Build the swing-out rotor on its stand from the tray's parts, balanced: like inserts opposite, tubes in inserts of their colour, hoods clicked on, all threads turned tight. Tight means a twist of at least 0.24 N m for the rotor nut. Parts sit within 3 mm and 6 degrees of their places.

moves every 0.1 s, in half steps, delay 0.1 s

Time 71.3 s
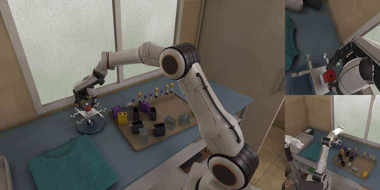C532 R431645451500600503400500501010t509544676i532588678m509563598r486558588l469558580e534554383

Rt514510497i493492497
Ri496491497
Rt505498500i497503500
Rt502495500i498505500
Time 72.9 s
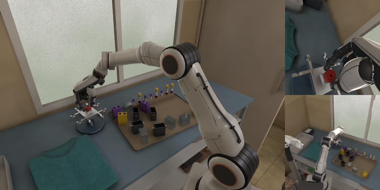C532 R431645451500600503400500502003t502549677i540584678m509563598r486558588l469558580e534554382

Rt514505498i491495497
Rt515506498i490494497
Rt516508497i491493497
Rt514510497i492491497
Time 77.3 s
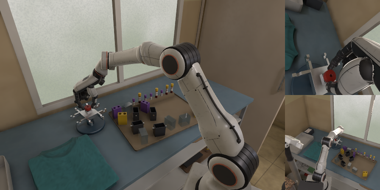C532 R431645451500600503400500501014t514541677i526591679m509563598r486558588l469558580e534554383

Rt506499500i496502500
Rt503496500i498505500
Rt501496500i501505500
Rt494498500i507502500
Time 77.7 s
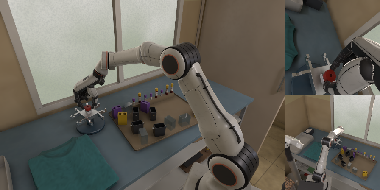C532 R431645451500600503400500501019t521538677i521595678m509563598r486558588l469558580e534554383

Rt485502500i514497500
Rt480508500i519492500
Rt483510499i516490499
Rt493511499i507490499
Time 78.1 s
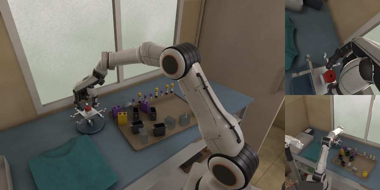C532 R431645451500600503400500501012t501543677i542590678m509563598r486558588l469558580e534554382

Rt503511499i498490498
Rt509512500i493488498
Rt510508500i494492498
Rt510506500
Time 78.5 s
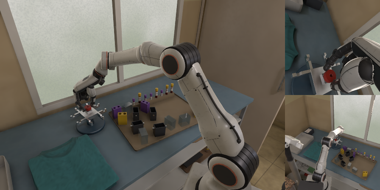C532 R431645451500600503400500502002t501549677i541583678m509563598r486558588l469558580e534554382

Rt511506499i494494497
Rt512506498i492495497
Rt514506498i491495497
Rt514506498i491494497
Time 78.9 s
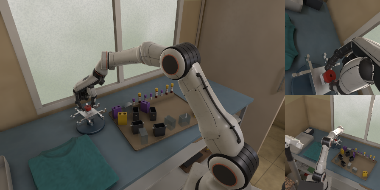C532 R431645451500600503400500501008t506546677i536587678m509563598r486558588l469558580e534554383

Rt514508497i491493497
Rt513509497i492492497
Rt511510497i494491497
Rt505499500i496501500
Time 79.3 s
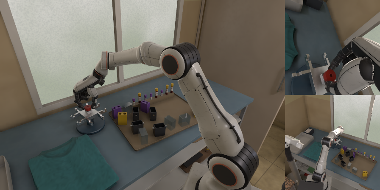C532 R431646451500600503400500501014t518542676i524591678m509563598r486558588l469558580e534554383

Rt502496500i498504500
Rt501494500i499505500
R501498498t497496500i504504500
Rt488500500i511500500
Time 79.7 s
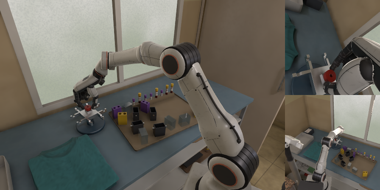C532 R431645451500600503400500501020t521537676i521595678m509563598r486558588l469558580e534554382

Rt481506500i518495500
Rt481510500i518490500
Rt489511500i510490500
Rt500511500i501490499
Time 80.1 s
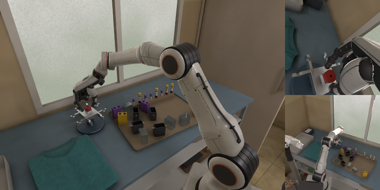C532 R431645451500600503400500501009t499545677i543588678m509563598r486558588l469558580e534554383

Rt508512499i495489498
Rt510511499i494489497
Rt509506500i495494499
Rt510505500i495495498
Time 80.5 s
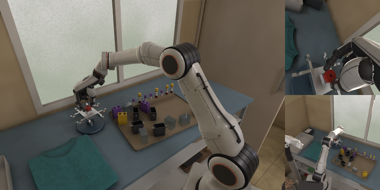C532 R431645451500600503400500502001t502550677i540582678m509563598r486558588l469558580e534554383

Rt511504499i493495498
Rt513504498i493495497
Rt514505498i492495497
Rt514506498i491494497
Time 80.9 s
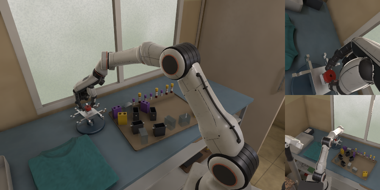C532 R431646451500600503400500501008t507545677i535587678m509563598r486558588l469558580e534554383

Rt514508497i491493497
Rt513509497i492492497
Rt511511497
Rt505498500i498503500
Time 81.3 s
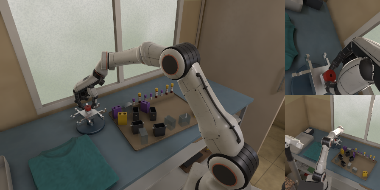C532 R431646451500600503400500501014t518541677i523591678m509563598r486558588l469558580e534554383

Rt502495500i499506500
Rt499495500i501505500
Rt492498500i508502500
Rt484504500i516497500
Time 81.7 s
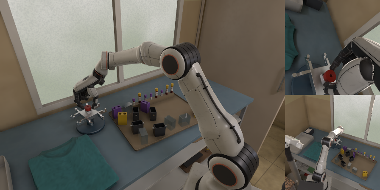C532 R431645451500600503400500501021t520536677i522596678m509563598r486558588l469558580e534554383

Rt480509500i519492500
Rt485511500i514490500
Rt495511500i505490500
Rt505512499i497489498
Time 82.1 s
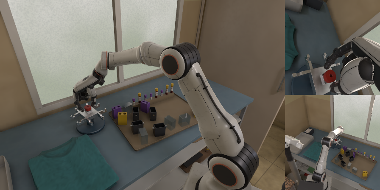C532 R431645451500600503400500501006t499547677i543586678m509563598r486558588l469558580e534554383

Rt509512499i493488497
Rt510507500i494492498
Rt510505500i495494498
Rt511505499i494494498
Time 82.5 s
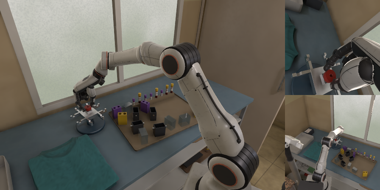C532 R431645451500600503400500502002t502550677i540583678m509563598r486558588l469558580e534554383

Rt513505498i493495497
Rt514505498i491495497
Rt515506498i491494497
Rt515508498i491493497
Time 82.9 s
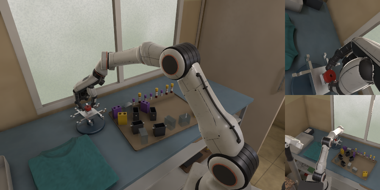C532 R431646451500600503400500501012t509543677i531589678m509563598r486558588l469558580e534554383

Rt514510497i492491497
Rt512511497i494490497
R502498497t505499500i496501500
Rt502496500i498504500
